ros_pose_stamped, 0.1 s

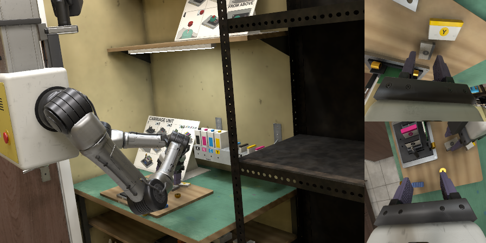R 509 39 154, 1 62 -79, 100 -1 0, 62. L 616 166 53, -17 -5 -98, 27 -96 0, 41. Base. Camera -376 -1344 678, 57 80 -20, 80 -59 -10
right_pose: {position: {x: 0.5087, y: 0.0391, z: 0.1541}, orientation: {x: -0.670, y: -0.667, z: -0.232, w: 0.228}}
right_gripper: {position: 0.0618}
left_pose: {position: {x: 0.6156, y: 0.1662, z: 0.0530}, orientation: {x: 0.986, y: 0.138, z: -0.088, w: 0.013}}
left_gripper: {position: 0.0413}
base: {forward: 0.0000, left: 0.0000, turn_left: 0.000}

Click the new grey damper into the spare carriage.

right_pose: {position: {x: 0.5087, y: 0.0390, z: 0.1540}, orientation: {x: -0.670, y: -0.667, z: -0.232, w: 0.228}}
left_pose: {position: {x: 0.6168, y: 0.1669, z: 0.0470}, orientation: {x: 0.986, y: 0.138, z: -0.088, w: 0.013}}
